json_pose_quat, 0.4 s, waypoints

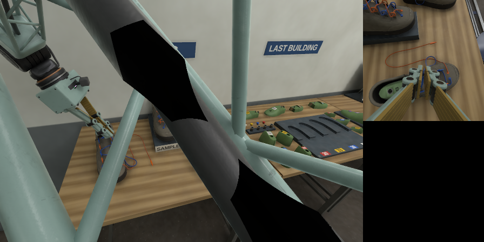R 880 303 168, -1 -43 -90, -97 22 -9, 5. Camera 305 176 585, 79 -25 -56, -28 -96 3
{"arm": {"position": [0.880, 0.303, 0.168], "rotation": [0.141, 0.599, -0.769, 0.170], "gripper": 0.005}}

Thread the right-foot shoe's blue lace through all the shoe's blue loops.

{"arm": {"position": [0.883, 0.321, 0.154], "rotation": [0.142, 0.601, -0.767, 0.171], "gripper": 0.000}}
